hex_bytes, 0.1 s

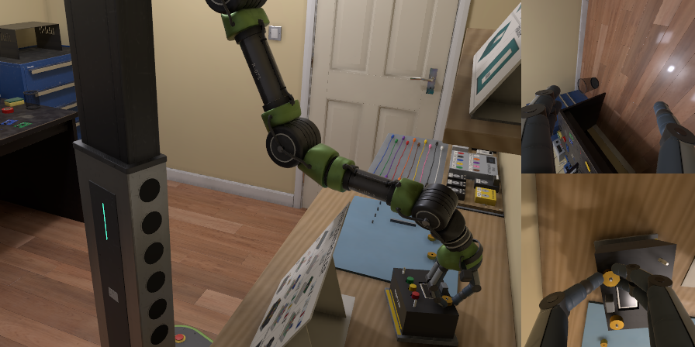R 438 673 854, 0 100 0, -99 0 10, 12, tips 0 -14 143, 12 13 145, -12 17 146. L -613 702 1832, 5 74 67, -12 67 -73, 126, tips 0 75 145, 12 -74 147, -12 -74 147. Base. Camera 1620, 1 41 91, 100 -3 0

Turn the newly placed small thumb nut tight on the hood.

7FD7FB8007FB80381EFFF800800800800800800800800800800800800800800800000800800800800800800800800800800800800
